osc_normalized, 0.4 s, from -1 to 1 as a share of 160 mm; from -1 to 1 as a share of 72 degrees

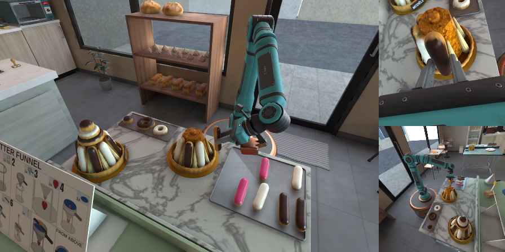R 590 7 922, 13 -77 -62, -99 -14 -2, 30. Camera 1161 155 1444, -70 -35 -62, -44 90 0

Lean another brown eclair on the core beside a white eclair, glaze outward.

[0.006, -0.019, -0.001, -0.001, 0.002, 0.006, 0.48]
